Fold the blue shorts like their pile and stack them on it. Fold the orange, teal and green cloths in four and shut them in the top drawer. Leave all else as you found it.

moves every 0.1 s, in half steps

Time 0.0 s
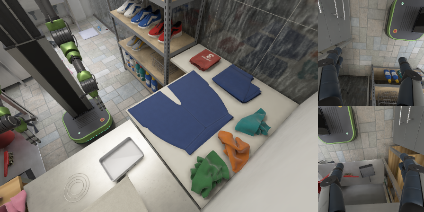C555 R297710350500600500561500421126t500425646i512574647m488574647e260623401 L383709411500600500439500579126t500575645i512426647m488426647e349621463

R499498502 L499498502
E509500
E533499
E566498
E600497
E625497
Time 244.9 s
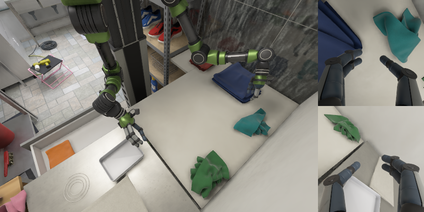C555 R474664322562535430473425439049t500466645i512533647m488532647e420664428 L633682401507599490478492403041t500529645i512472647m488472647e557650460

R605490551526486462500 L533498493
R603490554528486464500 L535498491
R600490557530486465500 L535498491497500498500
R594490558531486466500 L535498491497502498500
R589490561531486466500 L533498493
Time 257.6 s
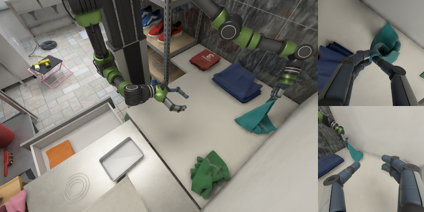C555 R520641358593526472471500404049t500466645i512533647m488533647e414644426 L654668389506599491456494410000t500510646i512494648m488495647e581603448

R479538501498496496500 L454408497484500498500
R477540500498496496500 L451404498482500497500
R479540501498496496500 L446408494481500498500
R479538501 L445410493481500498500
R480534503498498496500 L443416492481500498500
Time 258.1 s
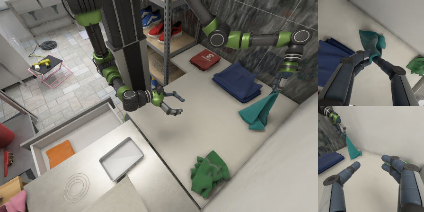C555 R517648358594523474473500404049t500466645i512533647m488533647e413644429 L645650388508598479456485412000t500510646i512494648m488495647e572615452

R482530504499496494500 L440422492481502498500
R484526505 L439428491483502499500
R484524505500496497500 L436434491484502498500
R485522503500496497500 L433440489486500499500
R485520503500496497500 L430442486486500499500
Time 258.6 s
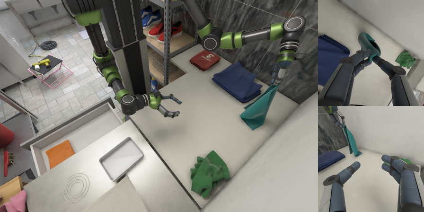C555 R514654359595520476476500403049t500466645i512533647m488533647e413643430 L634636386509594468455475414000t500510646i512494648m488495647e565622454

R485520503498496496500 L425444485487500500500
R486518505498496496500 L421446485488502499500
R486518505498496496500 L418448485488502499500
R486518505 L417452484488502499500
R486516505500498497500 L412452480488502499500t500475486m500513493
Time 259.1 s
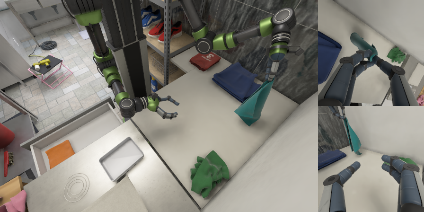C555 R512658360596518479478500402049t500466645i512533647m488533647e414643431 L619626382510591460454469417000t500507645i512494648m488503643e558627455

R488514506501496496500 L409456480488502499500
R490512507 L405460480488502499500
R491510505499496494500 L402464480488500499500m500512493
R491508505498496496500 L399466478488500499500
R491508505498496496500 L399470478488500499500
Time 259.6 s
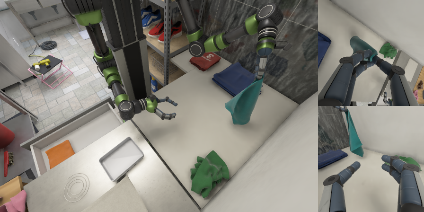C555 R510660361597515481481500402049t500466645i512533647m488533647e414643431 L601619378511588454454463419000t500507645i512494648m488503644e549632455

R492504504 L407476479488502499500
L427484484490502500500
R496500502 L452490491
hold
hold
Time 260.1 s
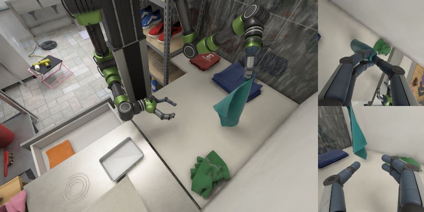C555 R509661361597514482482500402049t500466645i512533647m488533647e414643431 L588616374511585449453459422000t500507645i512494648m488503644e542636456

hold
hold
hold
hold
L499498502
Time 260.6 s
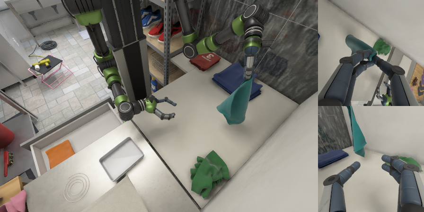C555 R509661361597514482482500402049t500466645i512533647m488533647e414643431 L588616374511585448453459422000t500507645i512494648m488503644e542636456

hold
hold
hold
hold
hold
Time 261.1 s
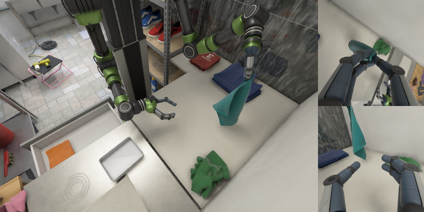C555 R509661361597514482482500402049t500466645i512533647m488533647e414643431 L588616374511585448453459422000t500507645i512494648m488503644e542636456

hold
hold
hold
hold
hold
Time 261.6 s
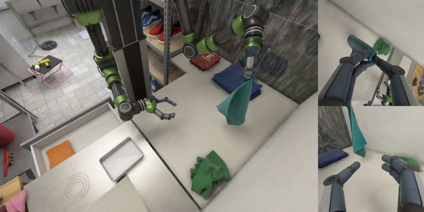C555 R509661361597514482482500402049t500466645i512533647m488533647e414643431 L588616374511585448453459422000t500507645i512494648m488503644e542636455

hold
hold
hold
hold
hold
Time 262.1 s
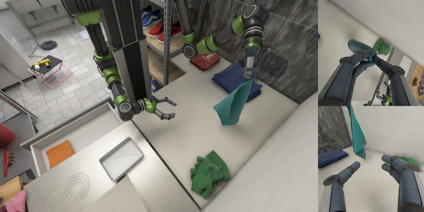C555 R509661361597514482482500402049t500466645i512533647m488533647e414643431 L588616374511585448453459422000t500507645i512494648m488503644e542636455

hold
hold
hold
hold
hold
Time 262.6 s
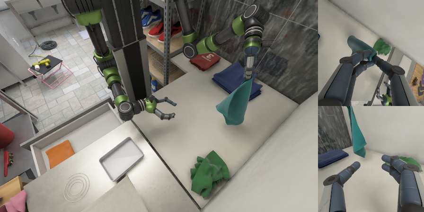C555 R509661361597514482482500402049t500466645i512533647m488533647e414643431 L588616374511585448453459422000t500507645i512494648m488503644e542636455

hold
hold
hold
hold
hold
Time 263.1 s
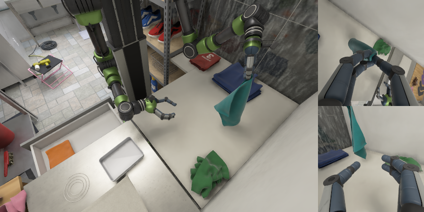C555 R509661361597514482482500402049t500466645i512533647m488533647e414643431 L588616374511585448453459422000t500507645i512494648m488503644e542636455

hold
hold
hold
hold
hold
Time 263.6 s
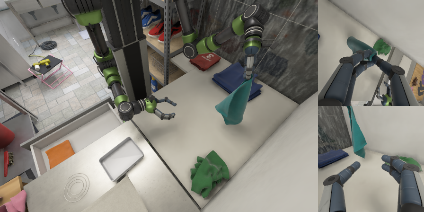C555 R509661361597514482482500402049t500466645i512533647m488533647e414643431 L588616374511585448453459422000t500507645i512494648m488503644e542636455

hold
hold
hold
hold
hold
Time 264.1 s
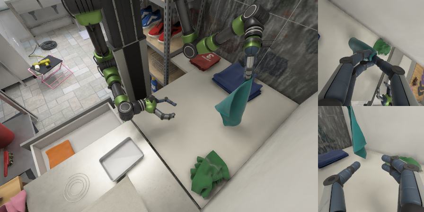C555 R509661361597514482482500402049t500466645i512533647m488533647e414643431 L588616374511585448453459422000t500507645i512494648m488503644e542636455

hold
hold
hold
hold
hold
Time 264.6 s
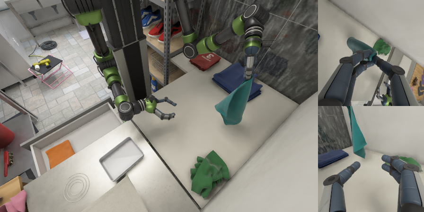C555 R509661361597514482482500402049t500466645i512533647m488533647e414643431 L588616374511585448453459422000t500507645i512494648m488503644e542636455

hold
hold
hold
hold
hold
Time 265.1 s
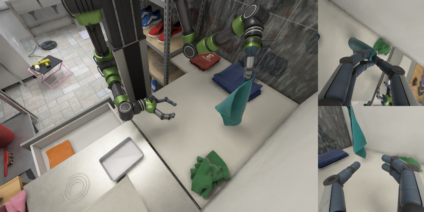C555 R509661361597514482482500402049t500466645i512533647m488533647e414643431 L588616374511585448453459422000t500507645i512494648m488503644e542636455

hold
hold
hold
hold
R506500499494498495500 L498498503
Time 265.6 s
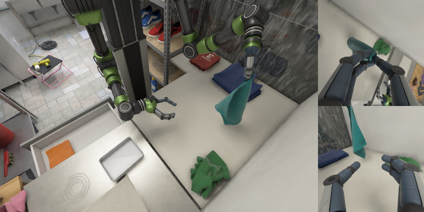C555 R509661361597514482482500402049t500466645i512533647m488533647e414643431 L588616374511585448453459422000t500507645i512494648m488503644e542636455

R515502494486498492500 L496496505
R530506488474498485500 L494494505
R541506483465498480500 L494490505
R547508481459498478500 L491490505
R551508483457498477500 L491488505
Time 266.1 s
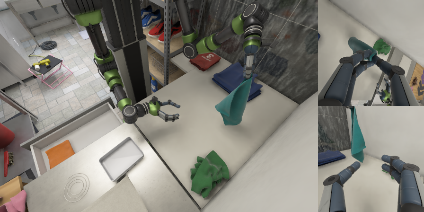C555 R515662359598501482482485403049t500466645i512533647m488533647e416644426 L587615375511585448453459422000t500507645i512494648m488503644e542636456

R551508483456498479500 L491490505
R551508486456498479500 L491490505
R553508487453496479500 L490488507
R551506489453496479500 L490488507
R551506489453496479500 L491488508
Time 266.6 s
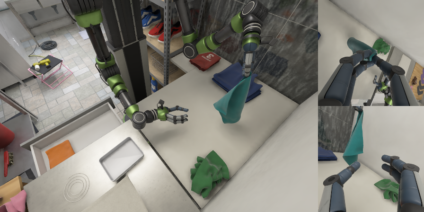C555 R525663355597481487480459411049t500466645i512533647m488533647e421645417 L586613376511585448453459422000t500507645i512494648m488503644e542636455

R550504493455496480500 L492490507
R550504493455496480500 L492490507
R551502496453496482500 L491488505
R550502498453496482500 L491488505
R551502499453496482500 L491488505
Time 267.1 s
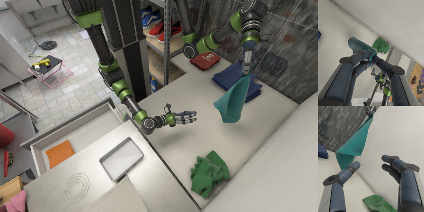C555 R536664354594465498475436427049t500466645i512533647m488533647e428645407 L584611377511585449453459422000t500507645i512494648m488503644e542636455

R552502502452494483500 L490490507
R552502502452494483500 L490490507
R553502503454494485500 L490490507
R552502505454492485500 L492488507
R554500506454492485500 L492488507
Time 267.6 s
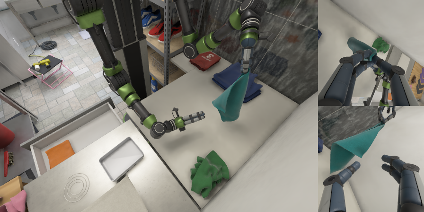C555 R546664355589456515469420449049t500466645i512533647m488533647e437643398 L583609378511585448453459422000t500507645i512494648m488503644e542635455

R552500507453492486500 L492488507
R553498510453492486500 L491490505
R551498512453492486500 L491490505
R544498511460492487500 L491490505
R535498510467494490500
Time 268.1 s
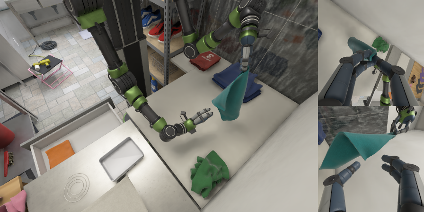C555 R557664357583455534462411474049t500466645i512533647m488533647e447639389 L582607379511585449453459422000t500507645i512494648m488503644e543635455

R522498507479496494500 L495494504
hold
hold
hold
hold
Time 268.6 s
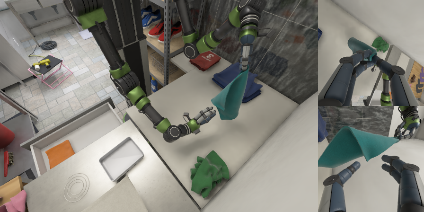C555 R560664358581456539460410481049t500466645i512533647m488533647e450637387 L581607379511585448453459422000t500507645i512494648m488503644e543635455

hold
hold
hold
hold
hold
hold
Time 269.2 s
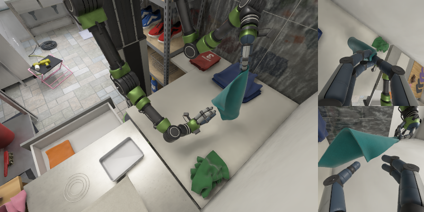C555 R560664358581456539460410481049t500466645i512533647m488533647e450637387 L581607379511585448453459422000t500507645i512494648m488503644e543635455

hold
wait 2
R505498506
R514498511
R525496520
R533496523
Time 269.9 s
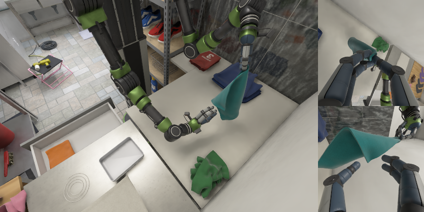C555 R561664359581456539460410481049t500466645i512533647m488533647e451637387 L581607379511585448453459422000t500507645i512494648m488503644e543635455

R536496525
R536494522
R530494520
R523494515
R517490513
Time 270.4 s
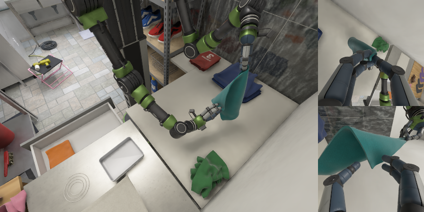C555 R568664363581456539460410481049t500466645i512533647m488533647e455636387 L582607379511585448453459422000t500507645i512494648m488503644e543635455

R514484508
R511478506
R508474506
R504474505
R502478504
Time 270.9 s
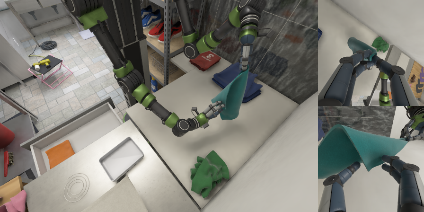C555 R571660364581456539460410481049t500466645i512533647m488533647e455636388 L581607379511585448453459422000t500507645i512494648m488503644e543635455

hold
R499492502
hold
hold
hold
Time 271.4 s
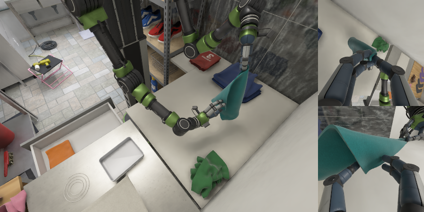C555 R571658365581456539460410481049t500466645i512533647m488533647e455636389 L581607379511585448453459422000t500507645i512494648m488503644e543635455

hold
hold
hold
R498498503t500505500i500495500m500495500
R499496504
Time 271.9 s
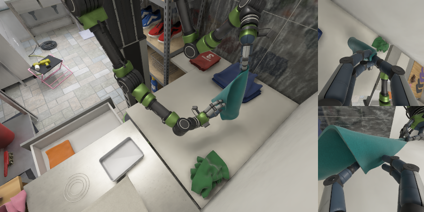C555 R571658365581456539460410481048t500467646i512532647m488532647e455636389 L581607379511585448453459422000t500507645i512494648m488503644e543635455

R500496507t500505500i500495500m500495500
R500496507t500505500i500495500m500495500
R500496507t500505500i500495500m500495500
R500496507t500505500i500495500m500495500
Rt500505500i500495500m500495500
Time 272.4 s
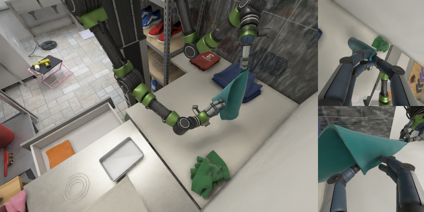C555 R572658366581456539460410481032t500475646i512524647m488524647e455637390 L581607379511585448453459422000t500507645i512494648m488503644e543635455

Rt500505500i500495500m500495500
Rt500505500i500495500m500495500
Rt500505500i500495500m500495500
Rt500505500i500495500m500495500
Rt500505500i500495500m500495500
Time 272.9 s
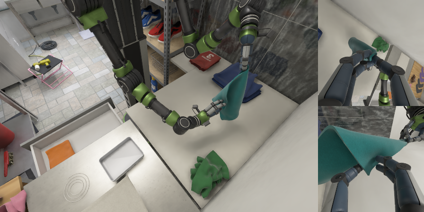C555 R572658366581456539460410481018t500482646i512517647m488517647e454637390 L581607379511585448453459422000t500507645i512494648m488503644e543635455

Rt500505500i500495500m500495500
Rt500505500i500495500m500495500
Rt500505500i500495500m500495500
Rt500505500i500495500m500495500
Rt500505500i500495500m500495500
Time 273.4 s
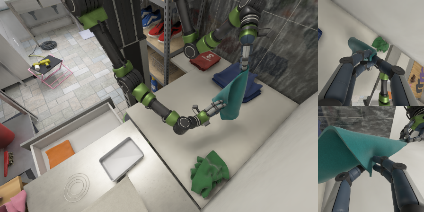C555 R572658366581456539460410481004t500489646i512511647m488510647e454637390 L581607379511585448453459422000t500507645i512494648m488503644e543635455

Rt500505500i500494500m500495500
Rt500505500i500494500m500495500
Rt500506500i500494500m500494500
Rt500503499i500493499m500493499
Rt500504498i500495498m500496498
Rt500515493i500488494m500488494
Rt500524487i500481490m500482491
Rt500529482i500477487m500477488
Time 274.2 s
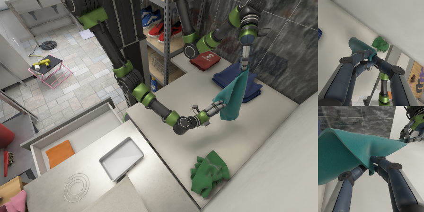C555 R572658366581456539460410481000t500493646i512506648m488505647e454637390 L581607379511585448453459422000t500507645i512494648m488503644e543635455

Rt500528483
hold
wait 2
R492496501496496502500 L496500505
R484496501490492503500 L493500510500498503500
R474494500484488505500 L491504515502496507500
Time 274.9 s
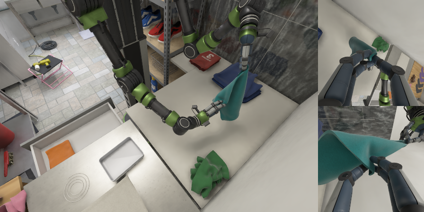C555 R571658366580458542461409483000t500494646i512506647m488504647e454637390 L581607379511585449454459422000t500507645i512494648m488503644e543635455

R467492500478484506500 L490504520503494510500
R462490501477480507500 L489508521504494511500
R457490500474480508500 L487508523504494511500
R457490500473480509500 L486510525503494512500
R459488501473482509500 L488510526503494512500
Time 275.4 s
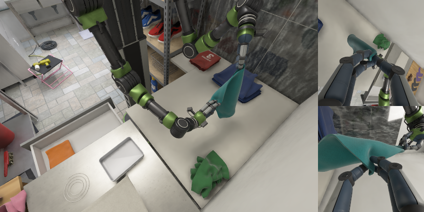C555 R563657366576470558468406494000t500494646i512505647m488504647e452637389 L579609384506587451460457419000t500507645i512494648m488503644e542636457

R459486501471482511500 L488510526503494512500
R458486503471484511500 L486512525503494512500
R458486503470484510500 L486512525503492512500
R456486504469486511500 L486514525503492512500
R456484504469488511500 L486514525503492512500
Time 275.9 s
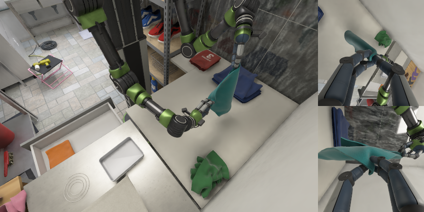C555 R555655367571489570475404510000t500494646i512505647m488504647e449638389 L577612388501588453468456416000t500507645i512494648m488503644e539638460

R456484504470490512500 L486514525503492512500
R458484505470490512500 L485514523503494512500
R458482505469490514500 L485514523503494512500
R457482507469492514500 L485516523503494512500
R457482507467496513500 L483518525503492512500
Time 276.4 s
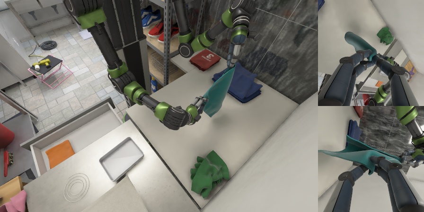C555 R547652368566510574482406529000t500494646i512505647m488504647e446640391 L574615393496589455476455414000t500507645i512494648m488503644e536640464

R455482509467498513500 L482518524503492512500
R457480510467498513500 L482518524503492512500
R457480510467500513500 L482518524503492512500
R457478510467502513500 L482518524503492512500
R457478510467504513500 L480520523503492512500
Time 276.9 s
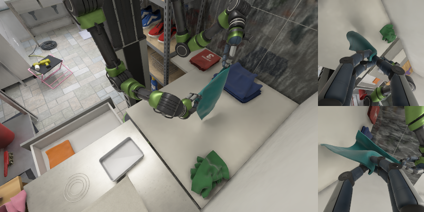C555 R539649369565532569490414549000t500494646i512505647m488504647e442642396 L571619397490589456484455412000t500507645i512494648m488503644e532642468

R459478511469506511500 L480520523503492512500
R460478512469508511500 L480520523502492514500
R459480514469510511500 L480520520502492514500
R459478514470512510500 L480522520503492515500
R458478515470514510500 L479522521505492514500
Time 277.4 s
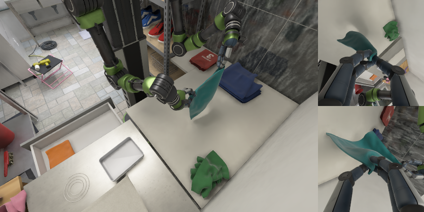C555 R531646371566551556500426567000t500494645i512505647m488504647e437643401 L567623401484589457494455411000t500507645i512494648m488503644e526643472

R459478514470514510500 L479522521503492512500
R461478515471516508500 L477522520503492512500
R461478518471518508500 L477524520502492514500
R461478518472520506500 L475524519502492514500
R461478518474522505500 L475524519502492514500
